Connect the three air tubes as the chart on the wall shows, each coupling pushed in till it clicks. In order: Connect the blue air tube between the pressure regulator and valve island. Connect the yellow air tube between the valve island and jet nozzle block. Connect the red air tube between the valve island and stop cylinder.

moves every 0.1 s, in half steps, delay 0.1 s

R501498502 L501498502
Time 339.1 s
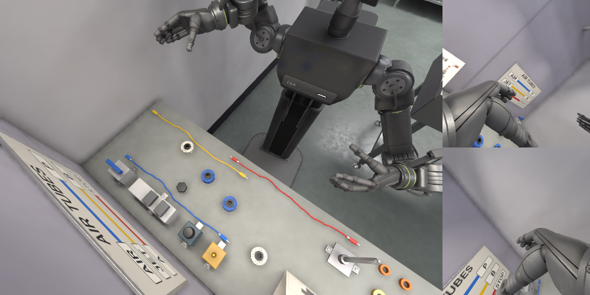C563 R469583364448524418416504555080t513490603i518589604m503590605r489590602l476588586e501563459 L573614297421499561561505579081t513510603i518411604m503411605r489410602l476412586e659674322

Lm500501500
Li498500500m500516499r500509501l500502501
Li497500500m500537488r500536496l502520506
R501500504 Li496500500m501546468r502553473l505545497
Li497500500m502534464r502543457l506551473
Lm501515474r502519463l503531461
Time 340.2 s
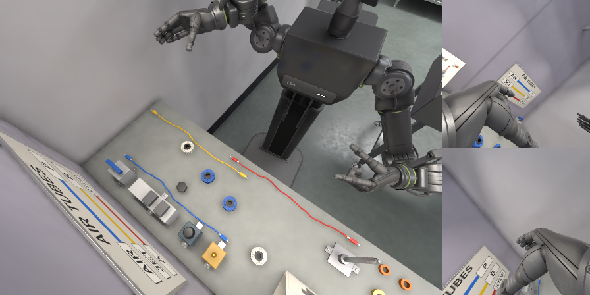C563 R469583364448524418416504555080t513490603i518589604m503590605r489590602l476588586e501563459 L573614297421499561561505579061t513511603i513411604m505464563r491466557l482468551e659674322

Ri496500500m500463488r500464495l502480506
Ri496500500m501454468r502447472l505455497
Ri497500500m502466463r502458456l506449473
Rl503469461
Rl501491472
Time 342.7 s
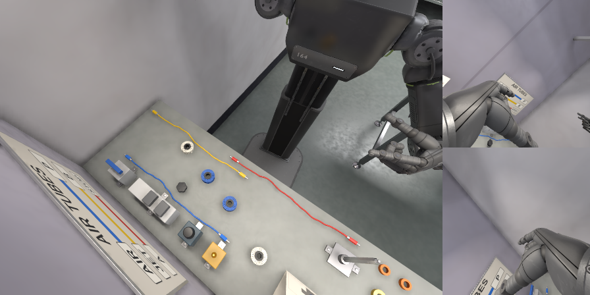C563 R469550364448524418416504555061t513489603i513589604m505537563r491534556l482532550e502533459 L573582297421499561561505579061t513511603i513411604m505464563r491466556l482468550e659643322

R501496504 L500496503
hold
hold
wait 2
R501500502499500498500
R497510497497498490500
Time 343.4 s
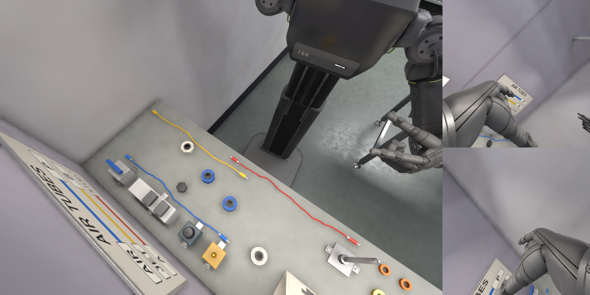C563 R469550364448524418416504555061t513489603i513589604m505537563r491534556l482532550e501531459 L573582297421499561561505579061t513511603i513411604m505464563r491466556l482468550e659641322

R490532488491492471500e478518502
R485558476482486444500e460534505 L501498502
R482582460471478415500e441554507
R490596444456474388500e423578507
R501598426439470364500e410602504
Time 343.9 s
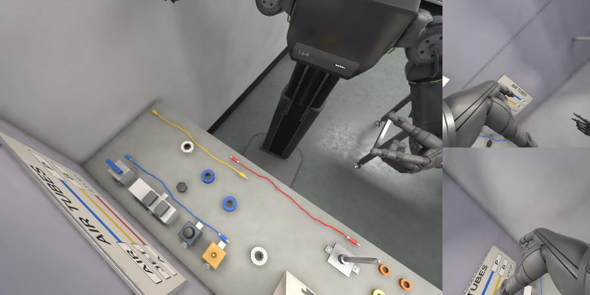C563 R468558360460529413418529548061t513489603i513589604m505537563r491534556l482532550e496535459 L573582297421499561561505579061t513511603i513411604m505464563r491466556l482468550e659641322

R510582409420472341500e402626498
R507554398402480322500e400648489
R480524394387494308500e404672478
R431508401377514298500e415692467
R369524417377538293500
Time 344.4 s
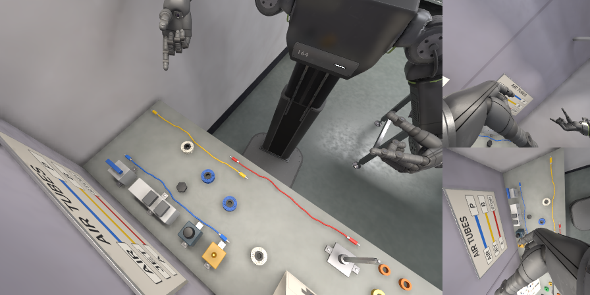C563 R469572341495496400495600496061t513489603i513589604m505537563r491534556l482532550e477560458 L573582297421499561561505579061t513511603i513411604m505464563r491466556l482468550e659641322

R313576434387564289500
R283658454406584290500
R293750469432598296500e498700416
R341826487462604313500e518682415
R409860500495602340500e529656416
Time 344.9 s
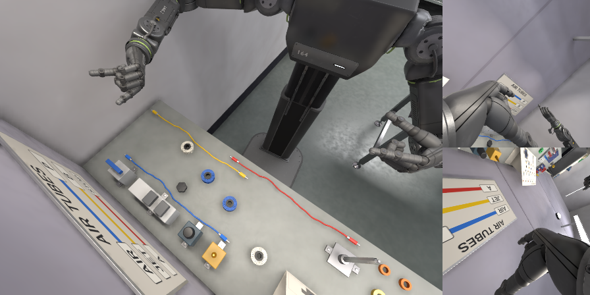C563 R432590328426483435566500425061t513489603i513589604m505537563r491534556l482532550e468601446 L572582297421499561561505579061t513511603i513411604m505464563r491466556l482468550e659641322

R479848512523590371500e533624421
R532806520544570403500
R563746523552550428500
R572686524550534448500
R563628520540520464500
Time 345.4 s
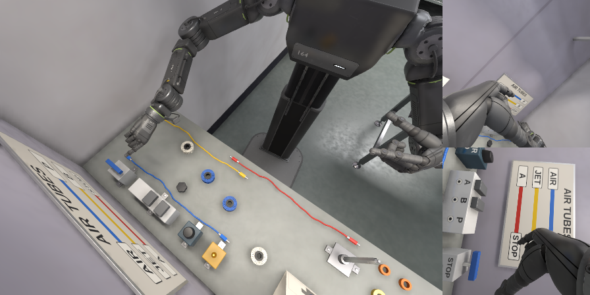C563 R423659332421561490497480402061t513489603i513589604m505537563r491534556l482532550e473626432 L573582297421499561561505579061t513511603i513411604m505464563r491466556l482468550e659641322

R543576514528510477500
R523536509
R509512505506502495500
hold
hold
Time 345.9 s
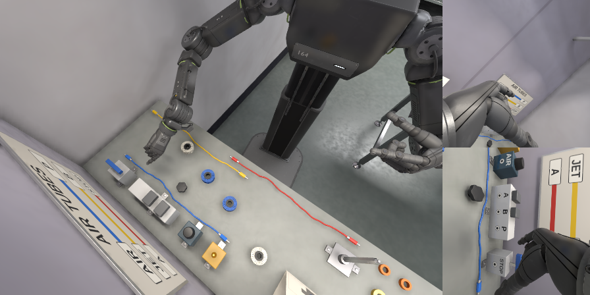C563 R432676335432573510486500401061t513489603i513589604m505537563r491534556l482532550e475630427 L573582297421499561561505579061t513511603i513411604m505464563r491466556l482468550e659641322

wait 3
R503496503
hold
R503496503
hold
hold
B502500499
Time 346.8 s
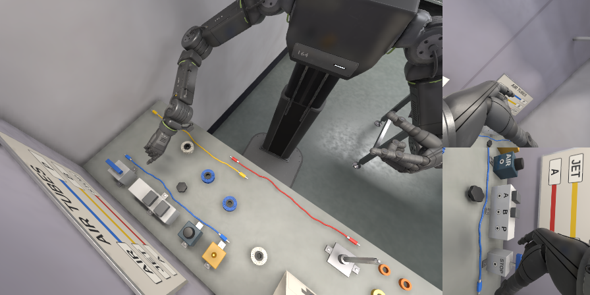C563 R432676335433573510486500401061t513489603i513589604m505537563r491534556l482532550e475630427 L573582297421499561561505579061t513511603i513411604m505464563r491466556l482468550e659641322

B509499494
B521497486
B533495478
B542493473
B547492470
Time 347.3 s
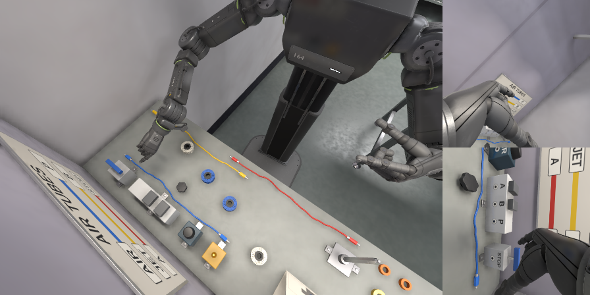C563 R424675336433573513481500402061t513489603i513589604m505537563r491534556l482532550e471630424 L563581291424499564564505576061t513511603i513411604m505464563r491466556l482468550e651641314

B547492470
B542494473
B533495479
B521497486
hold
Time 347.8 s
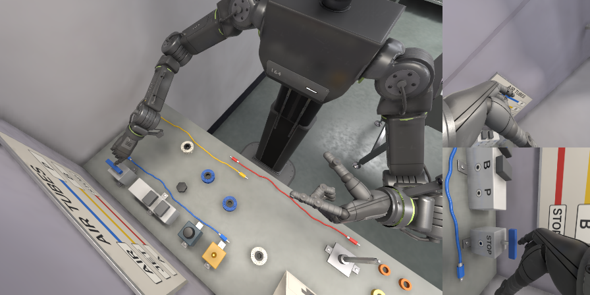C563 R402677334435573520472501404061t513489603i513589604m505537563r491534556l482532550e459630420 L535582277430499571571504570061t513511603i513411604m505464563r491466556l482468550e627641291

hold
hold
hold
hold
hold
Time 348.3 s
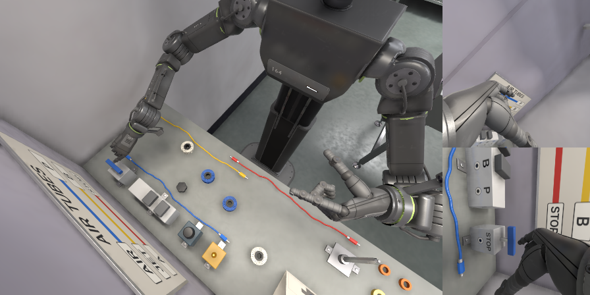C563 R402676336434573520472500404061t513489603i513589604m505537563r491534556l482532550e458630420 L536581278430499572572505570061t513511603i513411604m505464563r491466556l482468550e625641290

hold
hold
hold
hold
hold
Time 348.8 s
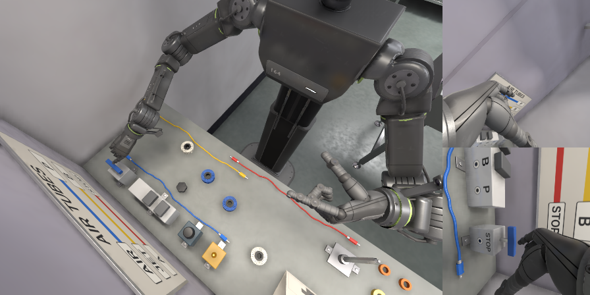C563 R402676335435573520472500404061t513489603i513589604m505537563r491534556l482532550e458630419 L536581277430499572572505570061t513511603i513411604m505464563r491466556l482468550e624641289

hold
R500502500t500504501i500497501 L494514497493500493500t500496501i500503501
R500504503t500509501i500491501 L489528498484500488500t500491501i500509501
R502506504t500512501i500489501 L481544497473500479500t500488501i500511501
R502508504t500513500i500487500 L476556494466502475500t500487500i500512500
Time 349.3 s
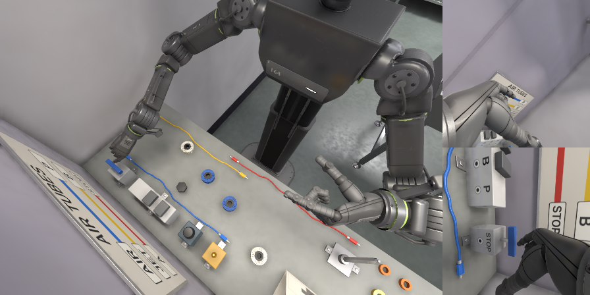C563 R401677335435573520471501404051t513496604i513582605m505537563r491534556l482532550e458630419 L534585277430505572572505569051t513504604i513418605m505464563r491466556l482468550e625640289

R500510503t500512500i500488500 L471564493463502469500t500488500i500512500
R499512501t500512500i500487500 L468570493462502468500t500488500i500513500
R499512501t500513500i500488500 L468570493460500467500t500487500i500513500
R499512504t501514499i501487499m500500499r500500499l500501499 L468570493459500468500t500493500i500506500m500500499r500500499
R499512504t500498500i500499500m501500500l500501500 L468570493459500468500t501476494i502522494m500500498r500500498l500500498
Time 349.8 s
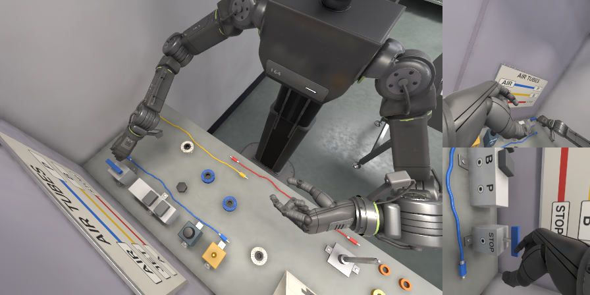C563 R401679335435573520472500404021t513515605i513562605m505537562r491534556l482532550e458631419 L528599275436537567574508567022t513485605i513437605m505464563r491466556l482468550e625636285

R499514504t500499500i500499500m500500501 L467570495460500470500t500501500i500502500m500499500r500500499l500499500
R499514504t500508498i500492498m499500500 L467572495460500470500t500500501i500501500
R499516504t502529491i503472490m500500498r500500498l500500498 L466570493459500468500t499508502i498492502m500500501r500500501l500500501
R499516504t500501500i500501500m500500499r500500501l500499500 L466570493459502468500i499496501e476474473
R500516503i499511503m500500501r500500501 L466570496460502467500t500501500e474472472
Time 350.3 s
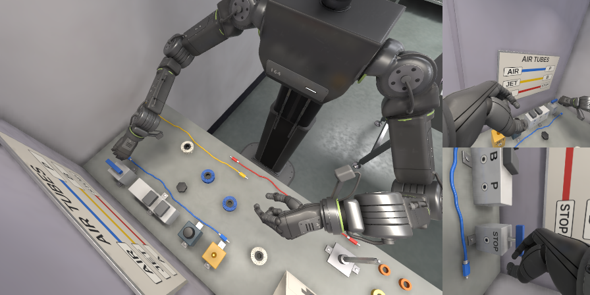C563 R400682336435573520471500404000t514533601i515543600m505536561r491534554l482533549e459632419 L521615273448567552576510564015t513480605i513442605m505463563r492466555l482467550e623632280

R500514503 L466572496460500467500e473472473
R500514503t499494501 L466572496459500468500e469472472
R499514504 L466572496459500468500e463476475
R497514503 L466572496460502470500e459472474
R497514503 L466572496460502470500e456470474
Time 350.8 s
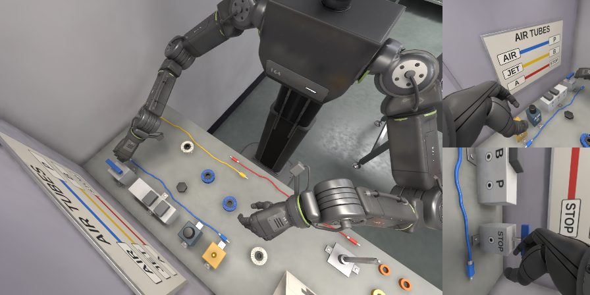C563 R400686336435573520472500404016t513519604i513559605m505536563r491534555l482532550e460633418 L514631271466589530579509560016t513481605i513440605m505464563r492466556l482467550e617626275

R497516503 L466572496460502470500e448474477
R500514503 L466574496459500468500e442476480
R500514503 L466574496459500468500e435476482
R500514503 L464574498459500468500e430472482
R500514503 L464576498460502470500e424470486
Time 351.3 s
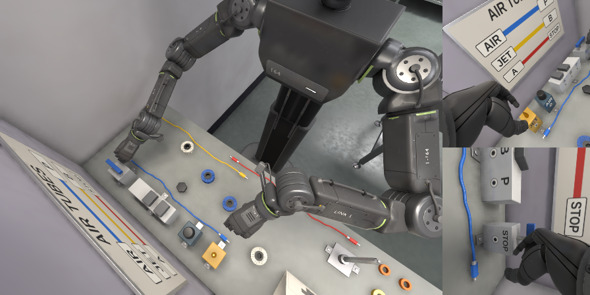C563 R399689337435573520471501404016t512519604i513559605m505536563r491534555l482532550e461634417 L507647269488599503582508557016t513481605i513440605m505464563r492466556l482467550e606621270

R500512503 L466576496460502470500e419468489
R500510503 L466576496460502470500e413468495
R500510503 L466576496459500468500e405468501
R500510503 L466576496459500468500e397470510
R500510503 L466578496459502468500e392472518
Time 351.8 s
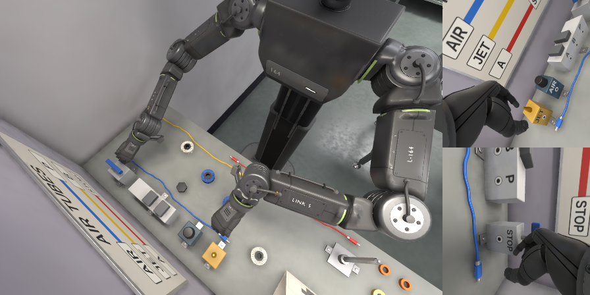C563 R399692337435573520471500404016t512519604i513559605m505536563r491534556l482532550e461635416 L500663267510596476584505555016t513481605i513440605m505464563r492466556l482467550e590615268

R500510503 L467578495460502470500e388476528
R500512503i500502500 L466582493460502470500e387490541
R499512501 L467586492462500471500e397512555
R497510500 L474592490466502475500
R500506500i499505501 L484596491473502479500
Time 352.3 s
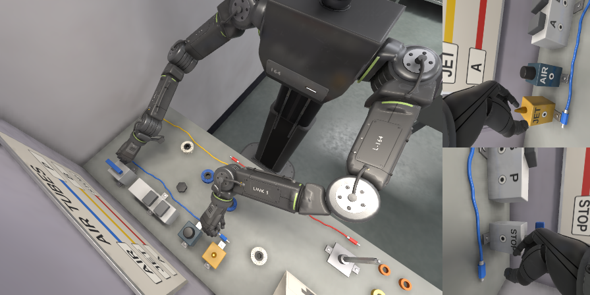C563 R398694337435573520472500404015t512519604i513556605m505536563r491534555l482532550e462636416 L493679265530581450585501553016t513481605i513440605m505464563r492466556l482467550e568612274

R500504500 L497590492482502487500
R501504499i499507501 L507576493
R501504499 L508550497497500497500
L507526498
Ri499507501
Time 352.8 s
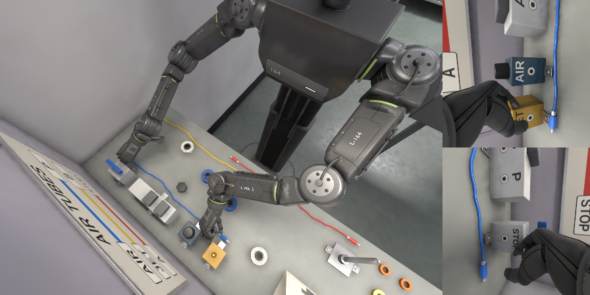C563 R398695338435573519472500404015t512519604i513557605m505536563r491534555l482532550e462637415 L492694263536573442585500553016t513481605i513440605m505464563r492466556l482467550e560621284

hold
Ri499508500
Ri499507500 L503500500
Ri499508500
hold
L504500498
Ri499509501
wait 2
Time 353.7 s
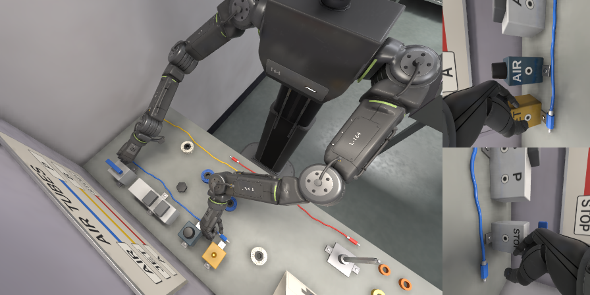C563 R398695338435573519472500404016t512519604i513558605m505536563r491534556l482532550e462637415 L493695263536573442585500553016t513481605i513440605m505464563r492466556l482467550e560622285

Ri500509500
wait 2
R497516503t500502500i499501500 L506516503t500498500i500501500
R495534506500500500500t501514497i501488497m500500499r500500499l500501499 L510534507t501485496i501514496m500500499r500500499l500500499
R492550512t504531488i505470487m500500497r500500498l501501498 L513550509t500497500i500502500m501500500r501500500l501500500
R492554515t507543473i509459472m500500497r500500497 L516554509499498501500t501490498i501509498m500500499r500500499l500500499e493528526
R494552516t505533478i507470478m500500497l501500498 L515550508t503477490i504522490m500500498r500500498l500500498
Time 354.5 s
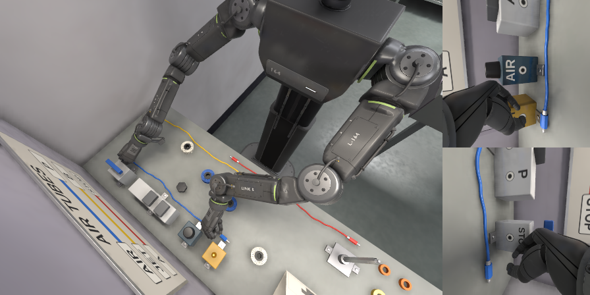C563 R397699338435573519472500404000t514533601i514544601m505536561r491534555l482533549e463638414 L494699263536573442585500553004t513472603i513448604m505464562r492466555l482467550e560624287

R496544513t499486504i498514505m500500502r500500502l500500501 L513544506t500497499i500504499m499500500r499500500l500499500
R499536510i498516506m500500502r500500502 L510536504t499512503i498489503m500500501r500500501l500500501
R500528506t504482506m500501503 L510530501500500500500
R500524503r500500501l500500501 L508524500
R500518503m500500501 L506520500i500497501
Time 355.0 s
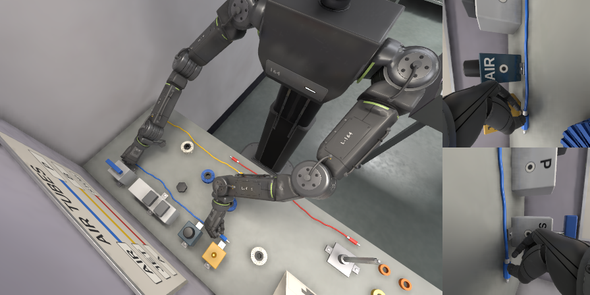C563 R396709341435573519472500404008t512525603i513555605m505536561r492534555l482533549e466642411 L496709264536573442584500553006t513474604i513447604m505464562r492466555l482467550e559629291

R501512501i499501500
Rt500501500 L504506498
hold
Rt501501500
Ri500499500
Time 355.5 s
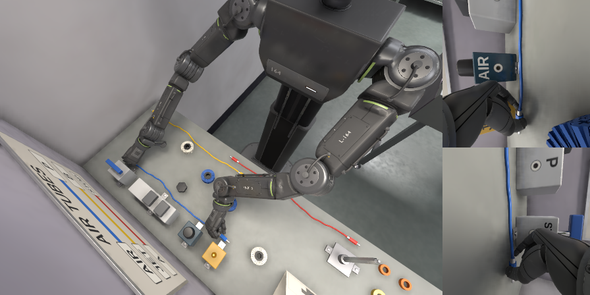C563 R396711341434573519472500404012t512522604i512557606m505537562r492534556l482533550e467643409 L496711264536573442585501553010t512477604i513444605m505464562r492466555l482467550e558630293

hold
Rt502501500 Lt501500501
hold
Rt502502500i501499499
Lt502501501
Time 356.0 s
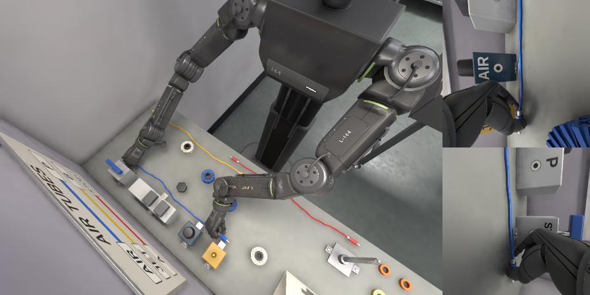C563 R396711341434573519472499404012t512522604i512557606m505537562r492534556l482533550e467643409 L496711264536573442585501553010t511477605i513444605m505464562r492466555l482467550e558631293

Ri501498499
R501504501t502505499i501495499 Lt503501500
Rt502514496i502486496m500500498r500500498l500500498 Li500500501
R501502501t503523492i504478492m500500497 L504502498t502493500i500504501
R501500501t502515495i503484495r500500497l501500498 L504500498t502493500i501505500
